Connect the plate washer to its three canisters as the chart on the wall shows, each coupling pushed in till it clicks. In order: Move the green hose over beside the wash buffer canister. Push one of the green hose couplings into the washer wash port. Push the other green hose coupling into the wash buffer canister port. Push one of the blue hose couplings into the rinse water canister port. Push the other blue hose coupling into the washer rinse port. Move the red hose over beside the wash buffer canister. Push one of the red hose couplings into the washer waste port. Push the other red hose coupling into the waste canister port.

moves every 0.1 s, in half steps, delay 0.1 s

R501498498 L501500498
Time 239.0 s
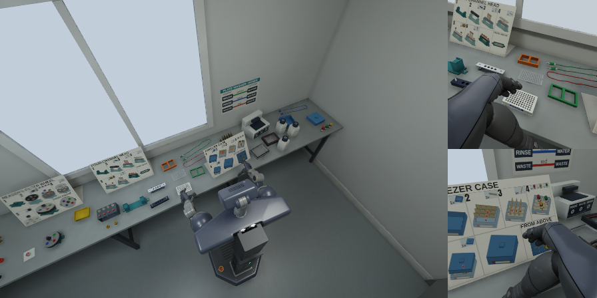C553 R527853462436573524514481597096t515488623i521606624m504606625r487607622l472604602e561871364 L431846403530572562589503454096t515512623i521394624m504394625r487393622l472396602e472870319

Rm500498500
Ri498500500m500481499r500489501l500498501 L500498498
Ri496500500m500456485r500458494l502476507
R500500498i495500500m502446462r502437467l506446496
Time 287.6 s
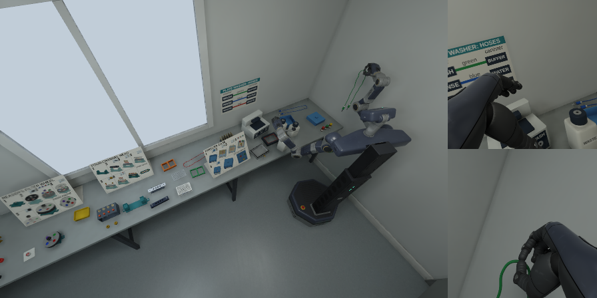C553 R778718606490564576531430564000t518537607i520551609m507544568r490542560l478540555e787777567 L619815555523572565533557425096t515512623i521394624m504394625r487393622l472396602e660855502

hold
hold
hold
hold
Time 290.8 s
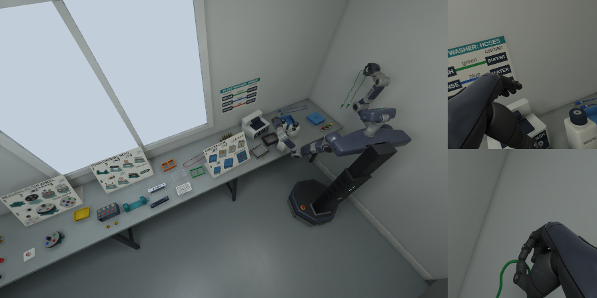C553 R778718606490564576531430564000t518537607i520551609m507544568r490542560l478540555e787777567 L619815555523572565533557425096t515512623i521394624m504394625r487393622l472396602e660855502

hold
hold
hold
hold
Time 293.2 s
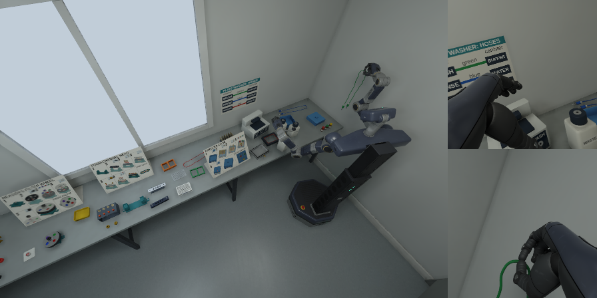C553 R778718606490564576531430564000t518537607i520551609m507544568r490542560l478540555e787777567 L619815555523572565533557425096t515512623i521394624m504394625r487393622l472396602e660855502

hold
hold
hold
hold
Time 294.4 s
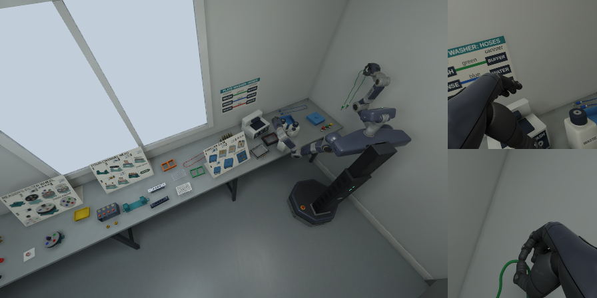C553 R778718606490564576531430564000t518537607i520551609m507544568r490542560l478540555e787777567 L619815555523572565533557425096t515512623i521394624m504394625r487393622l472396602e660855502

hold
hold
hold
hold
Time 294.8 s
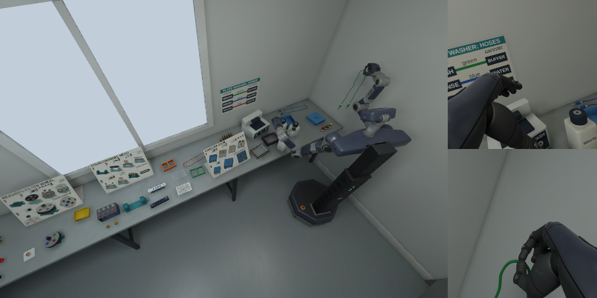C553 R778718606490564576531430564000t518537607i520551609m507544568r490542560l478540555e787777567 L619815555523572565533557425096t515512623i521394624m504394625r487393622l472396602e660855502

hold
hold
hold
hold
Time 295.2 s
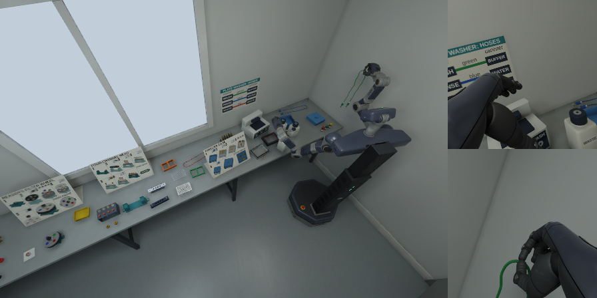C553 R778718606490564576531430564000t518537607i520551609m507544568r490542560l478540555e787777567 L619815555523572565533557425096t515512623i521394624m504394625r487393622l472396602e660855502

hold
hold
hold
hold
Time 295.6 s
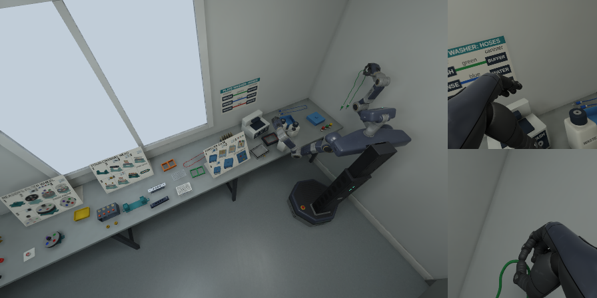C553 R778718606490564576531430564000t518537607i520551609m507544568r490542560l478540555e787777567 L619815555523572565533557425096t515512623i521394624m504394625r487393622l472396602e660855502

hold
hold
hold
hold
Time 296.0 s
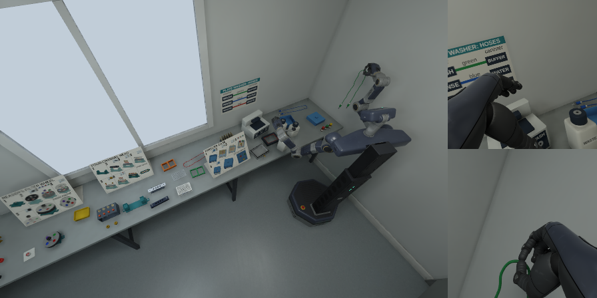C553 R778718606490564576531430564000t518537607i520551609m507544568r490542560l478540555e787777567 L619815555523572565533557425096t515512623i521394624m504394625r487393622l472396602e660855502

hold
hold
hold
hold
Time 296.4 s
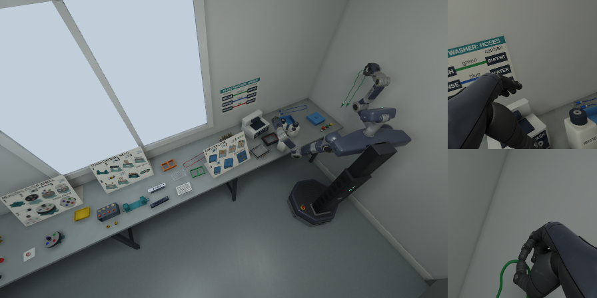C553 R778718606490564576531430564000t518537607i520551609m507544568r490542560l478540555e787777567 L619815555523572565533557425096t515512623i521394624m504394625r487393622l472396602e660855502

hold
hold
hold
hold
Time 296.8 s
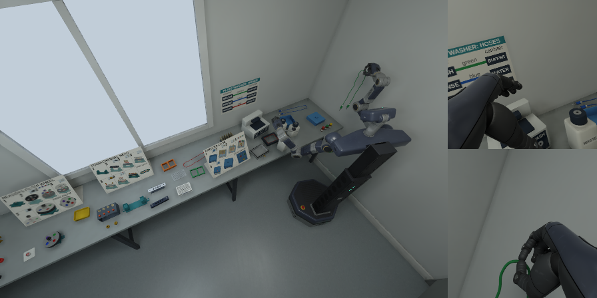C553 R778718606490564576531430564000t518537607i520551609m507544568r490542560l478540555e787777567 L619815555523572565533557425096t515512623i521394624m504394625r487393622l472396602e660855502

hold
hold
hold
hold
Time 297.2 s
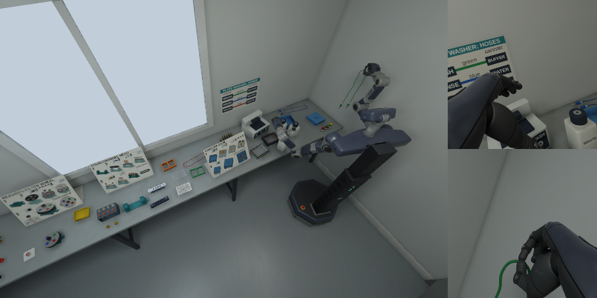C553 R778718606490564576531430564000t518537607i520551609m507544568r490542560l478540555e787777567 L619815555523572565533557425096t515512623i521394624m504394625r487393622l472396602e660855502

hold
hold
hold
hold
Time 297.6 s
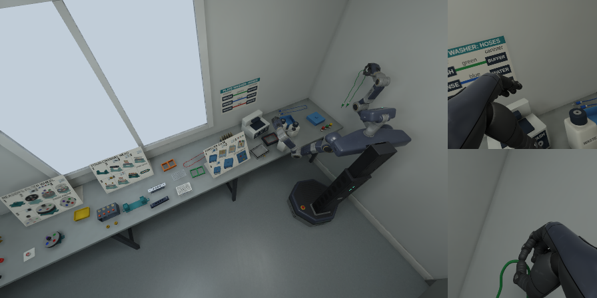C553 R778718606490564576531430564000t518537607i520551609m507544568r490542560l478540555e787777567 L619815555523572565533557425096t515512623i521394624m504394625r487393622l472396602e660855502

hold
hold
hold
hold
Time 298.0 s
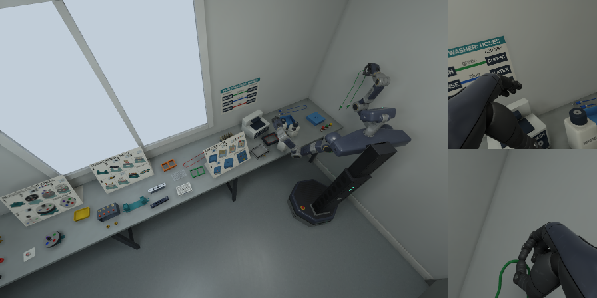C553 R778718606490564576531430564000t518537607i520551609m507544568r490542560l478540555e787777567 L619815555523572565533557425096t515512623i521394624m504394625r487393622l472396602e660855502

hold
hold
hold
hold
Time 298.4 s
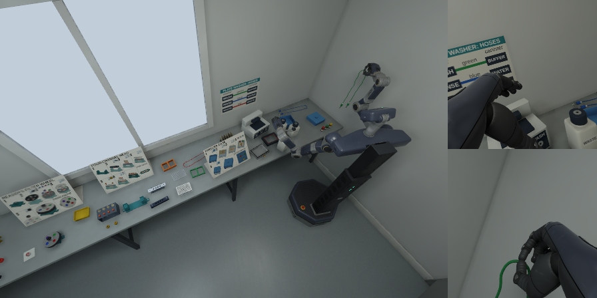C553 R778718606490564576531430564000t518537607i520551609m507544568r490542560l478540555e787777567 L619815555523572565533557425096t515512623i521394624m504394625r487393622l472396602e660855502

hold
hold
hold
hold
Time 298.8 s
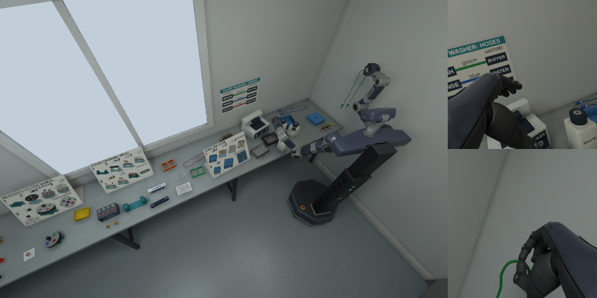C553 R778718606490564576531430564000t518537607i520551609m507544568r490542560l478540555e787777567 L619815555523572565533557425096t515512623i521394624m504394625r487393622l472396602e660855502

hold
hold
hold
hold
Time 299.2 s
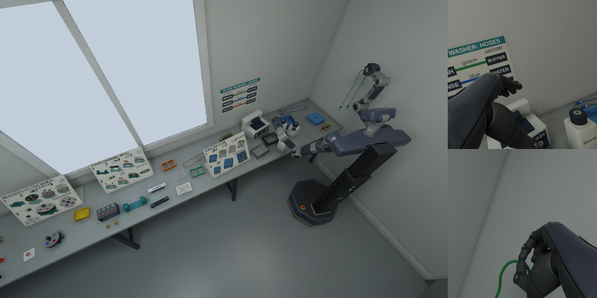C553 R778718606490564576531430564000t518537607i520551609m507544568r490542560l478540555e787777567 L619815555523572565533557425096t515512623i521394624m504394625r487393622l472396602e660855502

hold
hold
hold
hold
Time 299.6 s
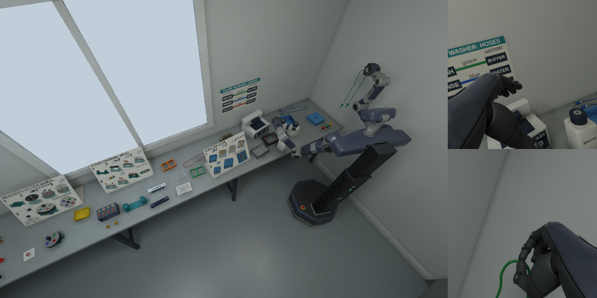C553 R778718606490564576531430564000t518537607i520551609m507544568r490542560l478540555e787777567 L619815555523572565533557425096t515512623i521394624m504394625r487393622l472396602e660855502

hold
hold
hold
hold
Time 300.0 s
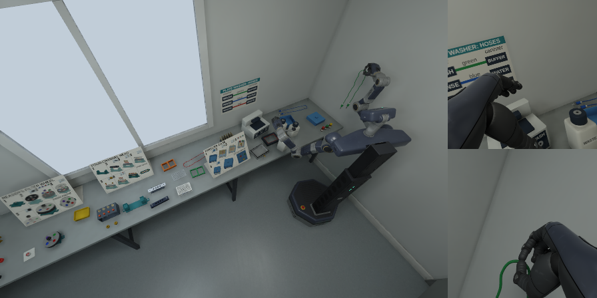C553 R778718606490564576531430564000t518537607i520551609m507544568r490542560l478540555e787777567 L619815555523572565533557425096t515512623i521394624m504394625r487393622l472396602e660855502

hold
hold
hold
hold
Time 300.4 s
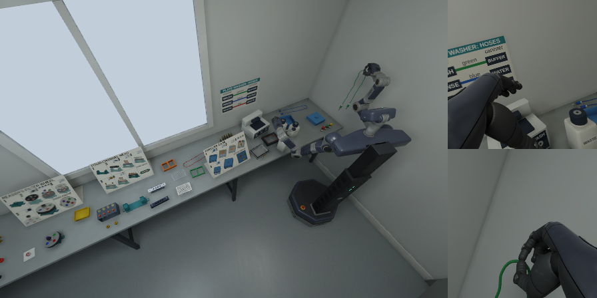C553 R778718606490564576531430564000t518537607i520551609m507544568r490542560l478540555e787777567 L619815555523572565533557425096t515512623i521394624m504394625r487393622l472396602e660855502

hold
hold
hold
hold
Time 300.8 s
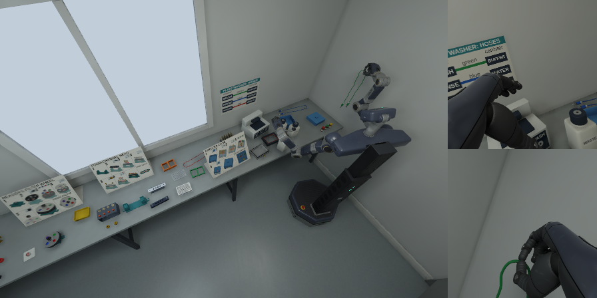C553 R778718606490564576531430564000t518537607i520551609m507544568r490542560l478540555e787777567 L619815555523572565533557425096t515512623i521394624m504394625r487393622l472396602e660855502

hold
hold
hold
hold
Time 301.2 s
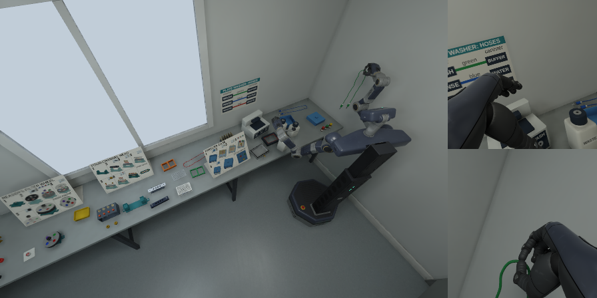C553 R778718606490564576531430564000t518537607i520551609m507544568r490542560l478540555e787777567 L619815555523572565533557425096t515512623i521394624m504394625r487393622l472396602e660855502

R500502500
R496504501
R488508503
R479512505
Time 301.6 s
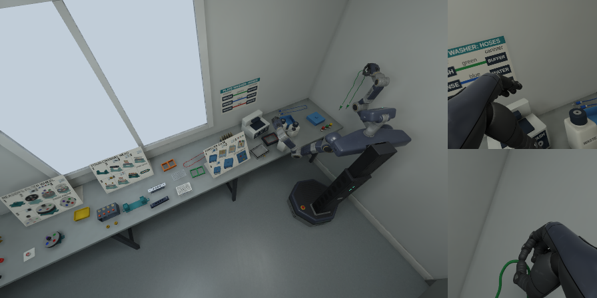C553 R777719606490564576531430564000t518537607i520551609m507544568r490542560l478540555e787778567 L619815555523572565533557425096t515512623i521394624m504394625r487393622l472396602e660855502

R469518508
R464522511
R456526515500498500500
R447530518
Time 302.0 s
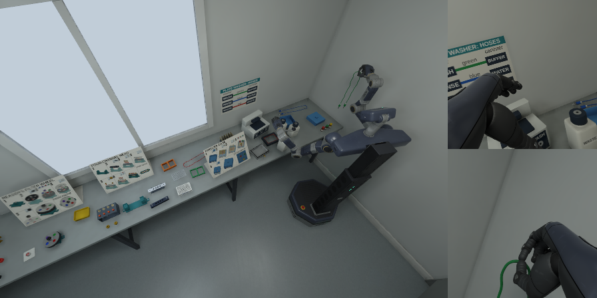C553 R769723609490564576531429564000t518537607i520551609m507544568r490542560l478540555e784782567 L619816555523572565533557425096t515512623i521394624m504394625r487393622l472396602e660855502

R438536522498498500500
R432542524499496502500
R426544525
R424548528498496500500
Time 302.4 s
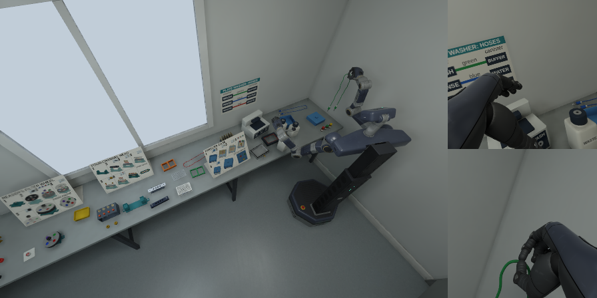C553 R754732615488565575530430565000t518537607i520551609m507544568r490542560l478540555e778789567 L619816555523572565533557425096t515512623i521394624m504394625r487393622l472396602e660855502

R424552528498496500500
R426554525500496500500
R428556525500496500500
R432560524499494502500
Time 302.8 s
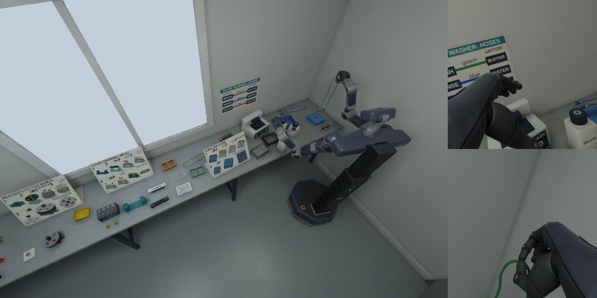C553 R736744621486566574528431567000t518537607i520551609m507544568r490542560l478540555e772798564 L619816555523572565533557425096t515512623i521394624m504394625r487393622l472396602e660855502

R436566523499494502500
R439572522e492538492
R447574518498496500500
R454572516
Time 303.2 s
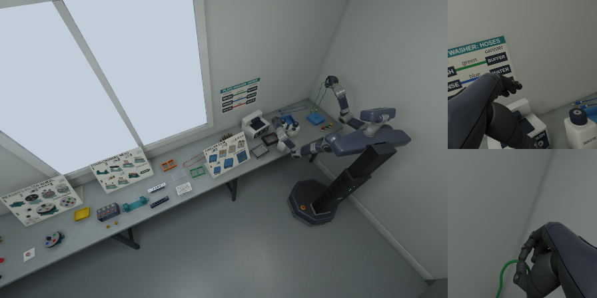C553 R723757626483566573527432568000t518537607i520551609m507544568r490542560l478540555e768806562 L619816555523572565533557425096t515512623i521394624m504394625r487393622l472396602e660855502

R462570512500496502500
R469566510
R481560507498498500500
R488554503498498500500
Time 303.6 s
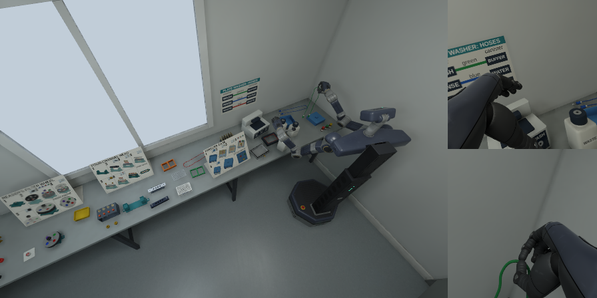C553 R713775630481567572525432569000t518537607i520551609m507544568r490542560l478540555e768816560 L619816555523572565533557425096t515512623i521394624m504394625r487393622l472396602e660855502

R496548501
R502542500
R504532499
R503524497
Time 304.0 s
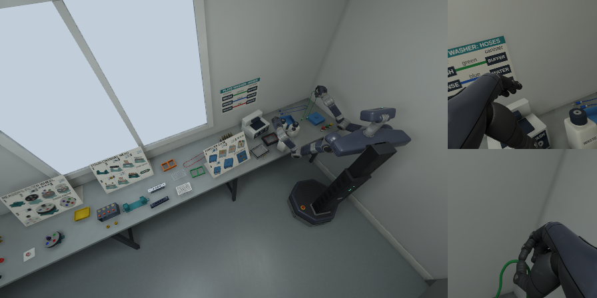C553 R711785630480567572525433570000t518537607i520551609m507544568r490542560l478540555e769823558 L619815555523572565533557425096t515512623i521394624m504394625r487393622l472396602e660855502

R503516497
R503508497
hold
R501500498
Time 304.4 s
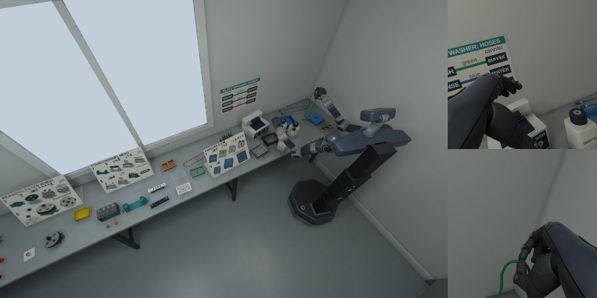C553 R711789630480567571525433570000t518537607i520551609m507544568r490542560l478540555e770826557 L619816555523572565533557425096t515512623i521394624m504394625r487393622l472396602e660855502

hold
hold
hold
hold
